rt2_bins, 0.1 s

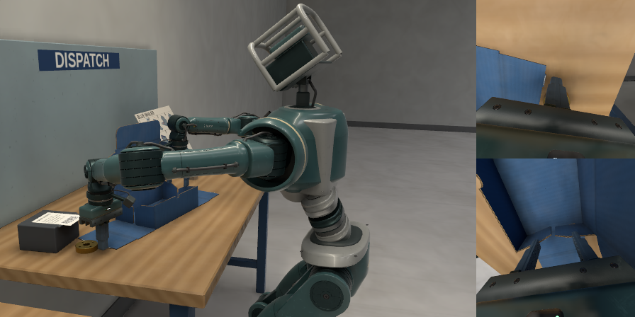R 496 -96 84, 2 1 -100, 100 -8 2, 63. L 473 331 20, 0 0 -100, 7 100 0, 0. Base. Camera -275 1167 515, 38 -90 -23, -92 -40 2

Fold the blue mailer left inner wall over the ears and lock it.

0 128 128 128 128 128 128 106 128 128 125 128 128 128 255 128 128 128
